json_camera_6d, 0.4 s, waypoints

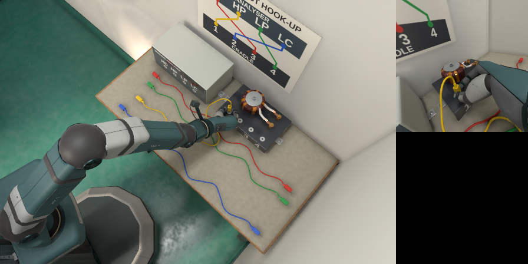R 113 -79 1114, 22 -51 84, 96 24 -10, 2, tips 14 34 124, 16 58 125, 6 44 65. Camera 1087, -2 -35 -94
{"arm": {"position": [0.113, -0.079, 1.114], "rotation": [0.150, -0.828, -0.540, 0.965, 0.242, -0.105], "gripper": 0.002, "thumb": [0.014, 0.034, 0.124], "index": [0.016, 0.058, 0.125], "middle": [0.006, 0.044, 0.065]}}

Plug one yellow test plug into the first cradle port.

{"arm": {"position": [0.113, -0.077, 1.118], "rotation": [0.149, -0.828, -0.540, 0.965, 0.241, -0.103], "gripper": 0.000, "thumb": [0.015, 0.040, 0.123], "index": [0.017, 0.052, 0.124], "middle": [0.006, 0.044, 0.066]}}
